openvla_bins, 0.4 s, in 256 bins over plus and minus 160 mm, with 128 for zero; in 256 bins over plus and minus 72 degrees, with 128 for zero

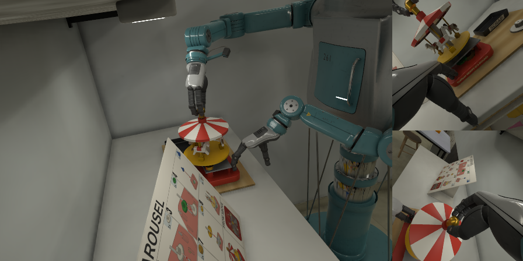R 13 -65 808, 12 89 45, -30 46 -83, 24, tips 16 28 124, 24 66 125, 7 66 125. L 180 111 868, -2 91 41, 98 -6 20, 96, tips 15 12 123, 23 -106 124, 6 -106 125. Base. Camera 1338, -13 -89 -44

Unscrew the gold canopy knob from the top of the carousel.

129 128 128 137 189 158 80 128 125 128 128 129 128 128 129 128 128 128 128 128 128 128 255 128 128 128 128 128 128 128 128 128 128 128 128
